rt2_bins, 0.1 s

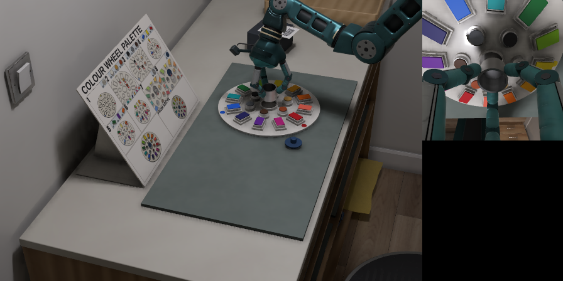R 533 -62 78, -4 -7 -100, -42 -91 8, 39, tips 0 -28 152, 24 14 152, -24 14 152. Base. Camera 104 1583 1121, 28 -76 -58, -94 -33 -3

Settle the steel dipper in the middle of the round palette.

0 128 128 125 128 129 129 214 128 128 128 128 128 128 128 128 128 128 128 128
